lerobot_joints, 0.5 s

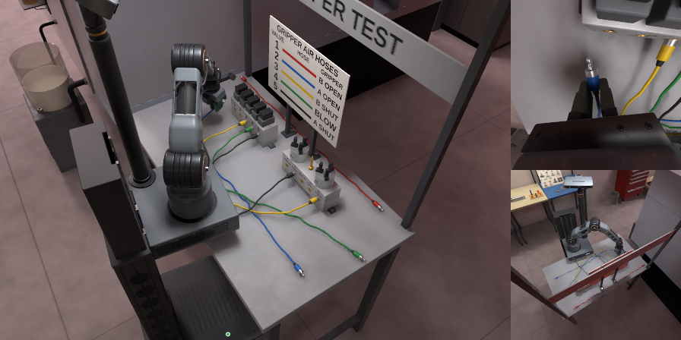R joints -63 43 94 -10 35 45, 310 459 98, 15 9 -98, 43 -90 -1, 15. Torso joints 583. Base. Camera -90 -847 1227, 27 61 -75, 91 -41 0
{"j1.pos": -63.4, "j2.pos": 42.5, "j3.pos": 94.2, "j4.pos": -9.6, "j5.pos": 35.1, "j6.pos": 45.5, "grip.pos": 16, "t1.pos": 583.1, "forward.pos": 0.0, "left.pos": 0.0, "turn_left.pos": 0.0}

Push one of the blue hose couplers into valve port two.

{"j1.pos": -58.9, "j2.pos": 42.5, "j3.pos": 101.4, "j4.pos": -15.5, "j5.pos": 29.7, "j6.pos": 63.1, "grip.pos": 0, "t1.pos": 583.1, "forward.pos": -0.1, "left.pos": 0.0, "turn_left.pos": 0.0}
